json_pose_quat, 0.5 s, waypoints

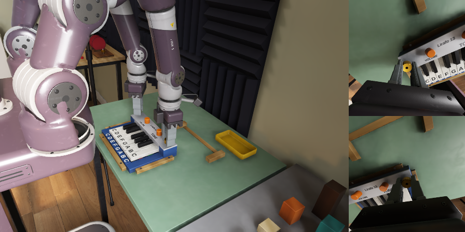R 374 -114 67, 1 0 -100, -14 -99 0, 24. L 372 106 69, 0 0 -100, -61 -80 0, 23. Base. Camera 16 -668 541, 48 71 -50, 84 -54 5
{"right": {"position": [0.374, -0.114, 0.067], "rotation": [0.001, 0.997, -0.071, 0.004], "gripper": 0.024}, "left": {"position": [0.372, 0.106, 0.069], "rotation": [0.002, 0.947, -0.320, -0.001], "gripper": 0.023}, "base": [0.000, 0.000, 0.000]}

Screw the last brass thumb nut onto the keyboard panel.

{"right": {"position": [0.373, -0.114, 0.060], "rotation": [-0.002, 0.991, -0.131, 0.003], "gripper": 0.012}, "left": {"position": [0.371, 0.106, 0.061], "rotation": [0.001, 0.926, -0.378, -0.002], "gripper": 0.012}}
